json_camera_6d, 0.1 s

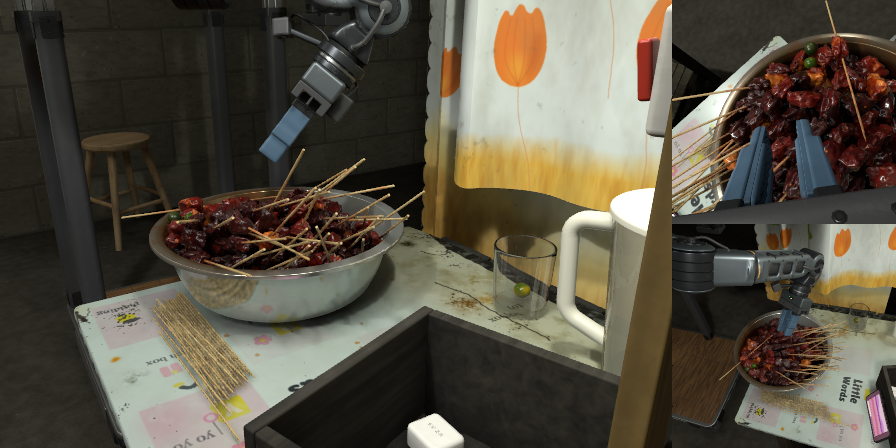R -82 -100 785, -62 77 16, -1 -21 98, 24. Camera 393, -1 -94 -35
{"arm": {"position": [-0.082, -0.100, 0.785], "rotation": [-0.786, -0.602, -0.139, -0.013, -0.210, 0.978], "gripper": 0.024}}

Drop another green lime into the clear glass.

{"arm": {"position": [-0.109, -0.096, 0.792], "rotation": [-0.768, -0.640, -0.029, 0.143, -0.216, 0.966], "gripper": 0.024}}
